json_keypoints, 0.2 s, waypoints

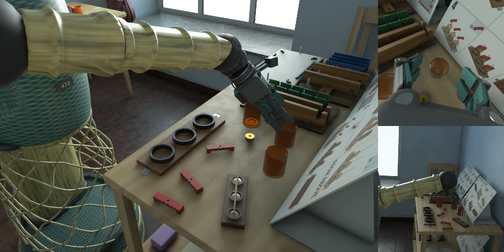R 790 204 905, 57 34 -75, 51 -86 0, 87. Camera 953 -482 1343, -45 68 -57, 85 53 -4
{"arm": {"points": [722.3, 163.4, 995.4, 763.0, 250.0, 905.5, 817.7, 158.6, 905.3]}}

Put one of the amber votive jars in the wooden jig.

{"arm": {"points": [723.0, 164.1, 994.1, 765.1, 248.5, 904.2, 817.2, 161.3, 904.1]}}
